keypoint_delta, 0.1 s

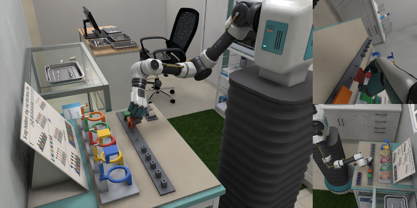R -103 601 963, -42 89 -19, 38 -1 -92, 20, tips 15 22 124, 16 70 125, 7 45 63, -10 43 56, -22 42 51. Base. Camera 686, 0 48 88, 100 1 0

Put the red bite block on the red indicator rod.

R496495496506499486494499515t501515497i501487497m500500500r500499500l501499501 B500500500
